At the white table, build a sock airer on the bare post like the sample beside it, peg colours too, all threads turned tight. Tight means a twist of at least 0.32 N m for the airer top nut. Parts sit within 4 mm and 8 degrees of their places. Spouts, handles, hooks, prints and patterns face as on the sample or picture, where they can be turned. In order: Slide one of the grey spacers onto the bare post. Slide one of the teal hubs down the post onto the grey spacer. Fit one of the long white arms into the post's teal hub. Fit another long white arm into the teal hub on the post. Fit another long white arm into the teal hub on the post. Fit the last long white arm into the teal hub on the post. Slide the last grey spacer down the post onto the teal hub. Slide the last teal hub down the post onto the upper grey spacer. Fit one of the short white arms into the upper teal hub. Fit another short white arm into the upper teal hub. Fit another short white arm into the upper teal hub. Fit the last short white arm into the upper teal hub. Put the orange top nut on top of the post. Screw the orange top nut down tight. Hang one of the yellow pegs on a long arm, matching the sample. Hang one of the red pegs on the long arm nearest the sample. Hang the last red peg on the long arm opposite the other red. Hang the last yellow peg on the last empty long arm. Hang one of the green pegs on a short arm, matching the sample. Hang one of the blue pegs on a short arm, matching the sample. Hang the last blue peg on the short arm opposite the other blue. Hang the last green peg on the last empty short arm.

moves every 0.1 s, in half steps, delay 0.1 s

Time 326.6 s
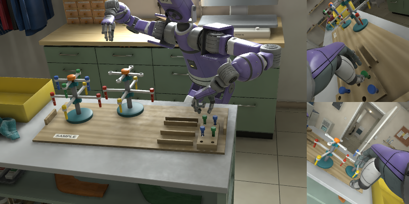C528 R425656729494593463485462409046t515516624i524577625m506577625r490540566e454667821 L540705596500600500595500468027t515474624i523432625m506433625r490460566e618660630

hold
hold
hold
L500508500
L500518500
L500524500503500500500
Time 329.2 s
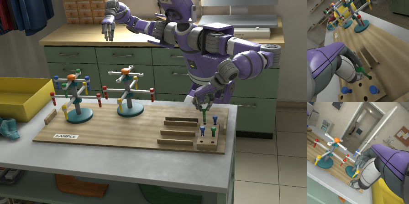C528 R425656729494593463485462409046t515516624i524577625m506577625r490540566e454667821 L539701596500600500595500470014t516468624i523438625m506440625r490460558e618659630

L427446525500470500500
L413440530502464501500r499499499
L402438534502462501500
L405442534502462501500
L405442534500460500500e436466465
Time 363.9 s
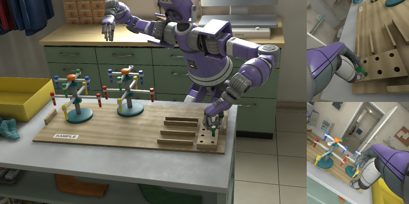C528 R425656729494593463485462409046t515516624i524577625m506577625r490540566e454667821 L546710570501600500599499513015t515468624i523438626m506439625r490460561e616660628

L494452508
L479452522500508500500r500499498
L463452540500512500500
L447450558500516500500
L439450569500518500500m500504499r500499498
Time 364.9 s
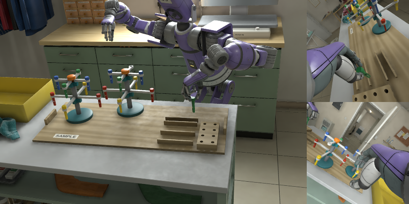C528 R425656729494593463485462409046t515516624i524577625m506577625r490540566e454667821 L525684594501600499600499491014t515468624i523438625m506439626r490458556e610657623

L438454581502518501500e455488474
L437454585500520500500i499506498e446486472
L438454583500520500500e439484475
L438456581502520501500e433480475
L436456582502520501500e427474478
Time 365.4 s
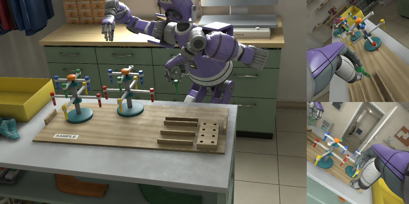C528 R425656729494593463485462409046t515516624i524577625m506577625r490540566e454667821 L509672615501600499596499474014t515468624i523438625m506439625r490457556e597654616

L436458582500520500500e420472480
L436460582500518500500e416468485
L431460583502520501500
L428462581502520501500
L427468578500520500500t500489497m500505498
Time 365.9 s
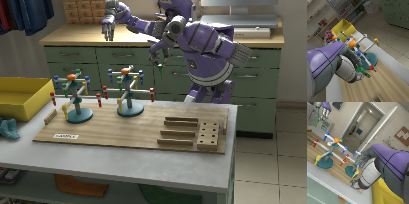C528 R425656729494593463485462409046t515516624i524577625m506577625r490540566e454667821 L491661636501600499590499457014t515468624i523438625m506439625r490457556e576647612

L426470577500520500500e400468510
L422472574502520501500e402470517
L418474576502520501500e398468526
L417478575500520500500e398472534
L417486571500520500500e401482539
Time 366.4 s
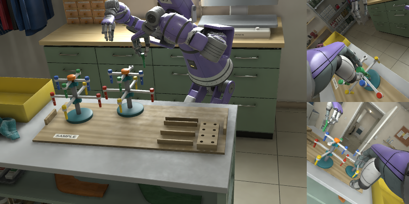C528 R425656729494593463485462409046t515516624i524577625m506577625r490540566e454667821 L471653656501600499581499441014t514468624i523438625m506439625r490457556e549639615

L422494564500518503500e413486540
L434504555500516503500
L454514538499512502500
L472522521
L488516506502502501500
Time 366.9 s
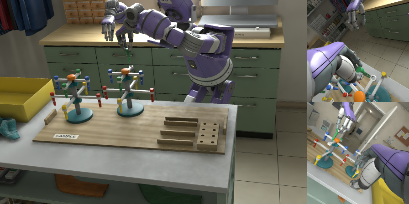C528 R425656729494593463485462409046t515516624i524577625m506577625r490540566e454667821 L453653671501600499571499430014t514468624i523438625m506439625r490457556e528636624

hold
L500502500
hold
L500500500
hold
L503500500
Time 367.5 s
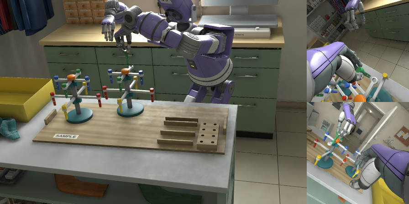C528 R425656729494593463485462409046t515516624i524577625m506577625r490540566e454667821 L451655672500600500570499429014t514468624i523438625m506439625r490457556e526637624

L511500498499500502500
L521502496
L525504493499500502500
L523506492
L514508495
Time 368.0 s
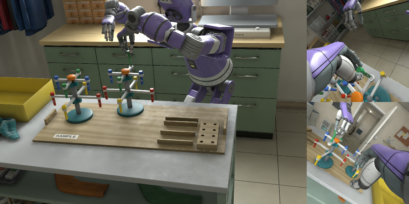C528 R425656729494593463485462409046t515516624i524577625m506577625r490540566e454667821 L455655671499600499570500429014t514468624i523438625m506439625r490457556e530638622

L501508498
L494510501t502489497m500506497
L493512502
L497512500
L500512500
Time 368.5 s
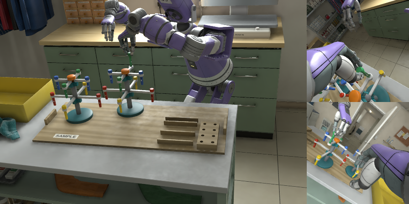C528 R425656729494593463485462409046t515516624i524577625m506577625r490540566e454667821 L456658671499600499570500429014t515468624i523438625m507440625r490457556e531639621

hold
hold
hold
L500518500499502502500
L500538500e506518492
L500550500500504500500e507524490
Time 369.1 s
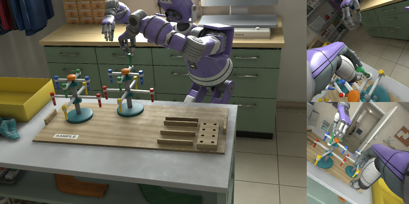C528 R425656729494593463485462409046t515516624i524577625m506577625r490540566e454667821 L456660671499600498570500429014t515468624i523438625m507440625r490457556e531641621

L500548500500504500500e507526490
L500540500500504500500e502524494
L499532502e501518496
L497518500500502500500e501508498
hold
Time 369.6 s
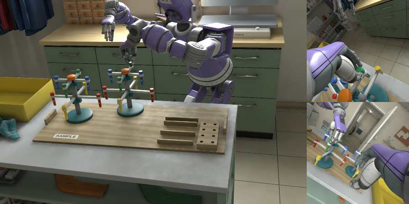C528 R425657729494593463485462409046t515516624i524577625m506577625r490540566e454667821 L456671671499600498568500427014t515468624i523438625m507440625r490457556e532647619

hold
hold
L500498500t500494498i500503499m500502499
Lt500499500i500501500m500501500
L500498500t500501500i500499500m500499500
L500498500t500502500i500498500m500498500
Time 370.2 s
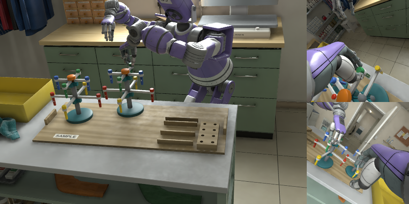C528 R425656729494593463485462409046t515516624i524577625m506577625r490540566e454667821 L455672671498600498567500426015t515469624i524438625m507439625r490457556e532647619

L500496500t500502500i500497500m500498500
L500490500t500503500i500497500m500497500
L503480500t500503500i500496500m500496500
L508472496502498501500t500503500i500498500m500496500r500502504
L525470483503490502500m500497500r500503506
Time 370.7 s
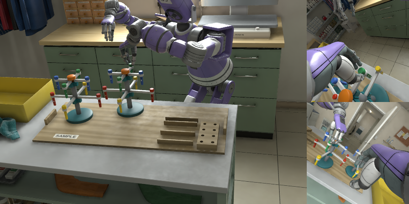C528 R425656729494593463485462409046t515516624i524577625m506577625r490540566e454667821 L456670671498600498567500426023t515472624i524434625m507435625r490457556e532646619

L545472466505484504500i500499500r500502507
L570476450506476505500r500501506
L588478438508470509500r500500504e621502465
L599482434508466509500
L600484432507464510500r500500501
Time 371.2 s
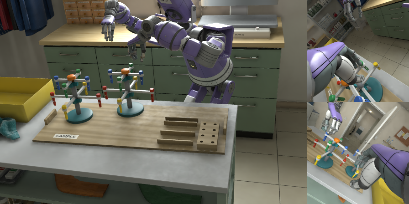C528 R425657729494593463485462409046t515516624i524577625m506577625r490540566e454667821 L469663662494600502579506439027t515474624i524432625m507432625r490460565e550645613

L599488434507464510500
L597490433507464510500
L599490434507466510500e646516529
L599490434504466511500
L595490436504466511500
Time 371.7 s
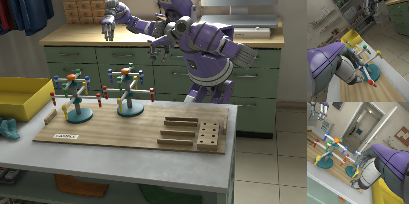C528 R425656729494593463485462409046t515516624i524577625m506577625r490540566e454667821 L494660645482598505593519467027t515474624i524432625m507432625r490460566e588650614

L587492440504466511500
L579492447503468510500
L580492450502468511500
L583494449500468513500
L585496449499466512500
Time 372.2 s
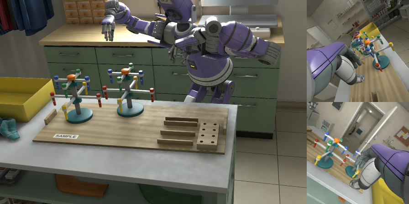C528 R425656729494593463485462409046t515516624i524577625m506577625r490540566e454667821 L517657630470596501595530497027t515474624i524432625m507432625r490460566e618655630

L569498457498472509500
L552500467500480507500
L526502482500490503500
L510502493
hold
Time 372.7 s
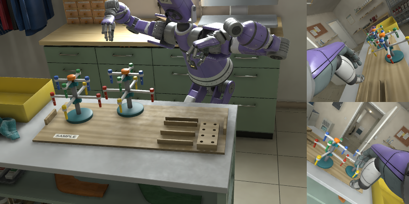C528 R425656729494593463485462409046t515516624i524577625m506577625r490540566e454667821 L533657620463593493591537517027t515474624i524432625m507432625r490460566e633658647

L500500500
L494500501t500503500i500497500m500497500
L473500503501506496500
L446500505500512493500
L421500506501518488500
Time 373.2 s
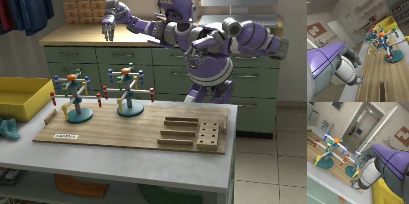C528 R425656729494593463485462409046t515516624i524577625m506577625r490540566e454667821 L529657620465594494592535514032t514476624i524430625m507430625r490460566e631658645

L406502510501520488500
L409504512501518488500
L416506512500516490500e409490435
L408506514500518490500e398484439
L394508516498520489500
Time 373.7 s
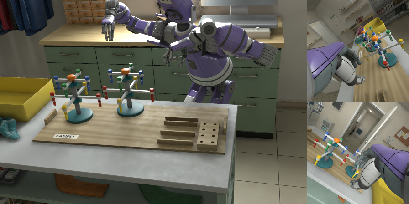C528 R425656729494593463485462409046t515516624i524577625m506577625r490540566e454667821 L507658623475597500597525499033t514477624i524429625m507430625r490460566e609655623

L384510516498522486500
L378510517498522486500
L380512518497522488500
Re500502500 L381512519497522488500e363480490
L381512519497524488500e365476504
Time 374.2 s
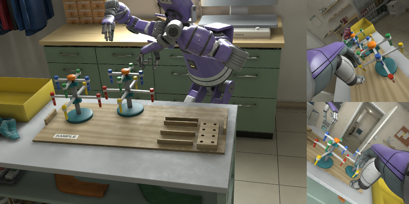C528 R425656729494593463485462409046t515516624i524577625m506577625r490540566e454667821 L477660627487599503597513480033t514477624i524429625m507430625r490460566e575651611

L380514518494522488500
L387518518493522490500
L398518516494520491500
L422520512496514492500
L451518506498508496500
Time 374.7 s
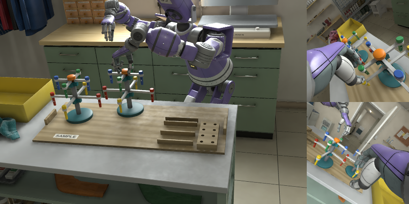C528 R425656729494593463485462409046t515516624i524577625m506577625r490540566e454668821 L449665631499600501592501461033t514477624i524429625m507430625r490460566e540646615

L479510502497504500500
L494504501
hold
hold
L497510500
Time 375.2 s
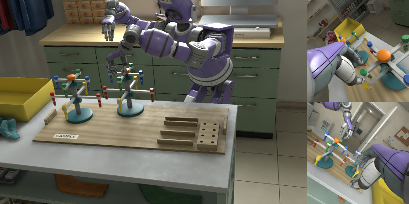C528 R425656729494593463485462409046t515516624i524577625m506577625r490540566e454668821 L445667632500600499591499459033t514477624i524429625m507430625r490460566e533646618

L497520500503500500500
L497526500
L499526502
L499526502
L500526500
